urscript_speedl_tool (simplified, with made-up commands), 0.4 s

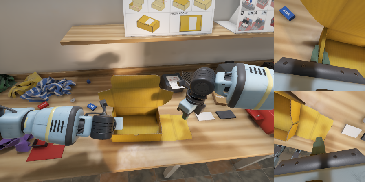R 216 470 301, 1 100 0, 80 -1 60, 0. L -115 539 318, -1 82 57, 100 0 2, 9. Base. Head 0 46. Camera 571, 0 71 70, 100 0 0

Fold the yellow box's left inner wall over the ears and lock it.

right: speedl(in_tool([-0.043, 0.062, 0.021, 0.01, 0.01, 0.68]), a=5)
right: rq_move(255)
left: speedl(in_tool([0.000, 0.000, 0.000, 0.00, 0.00, 0.00]), a=5)
left: rq_move(238)
set_base([0.000, 0.000, 0.000])
set_head([0.00, 0.00])
